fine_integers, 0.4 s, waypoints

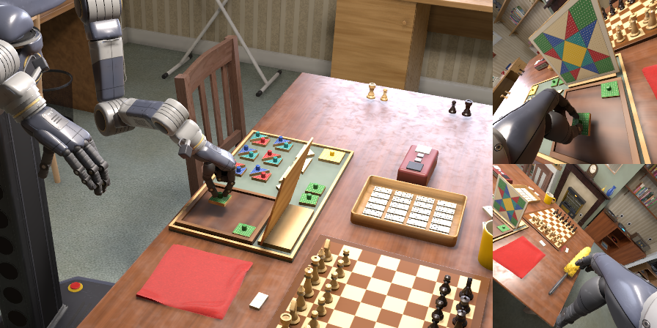R 324 -449 362, 0 0 -100, 100 0 0, 96, tips 15 -12 123, 21 106 124, 4 106 125, -13 107 122, -28 104 102. L 463 9 72, 1 0 -100, -93 -37 -1, 1, tips 15 -35 124, 16 -58 125, 7 -45 65, -10 -41 59, -22 -41 53. Base. Camera 873 -1413 1024, -20 84 -51, 97 25 2
32437,-44888,36181,-22192,-22196,11,9600,1494,-1202,12307,2112,10563,12425,394,10632,12533,-1255,10667,12163,-2814,10435,10223,46331,868,7168,-25974,17563,-171,127,1469,-3522,12414,1595,-5816,12528,673,-4482,6505,-963,-4143,5860,-2151,-4132,5287,0,0,0

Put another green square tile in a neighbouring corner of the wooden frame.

32447,-44871,36185,-22189,-22191,6,9600,1492,-1200,12307,2112,10562,12425,393,10631,12533,-1256,10666,12164,-2815,10434,10224,41533,-4230,6721,-25998,17599,-100,12,1520,-4210,12220,1685,-5259,12358,667,-4422,6561,-979,-4096,5934,-2105,-4099,5312,-9,14,0
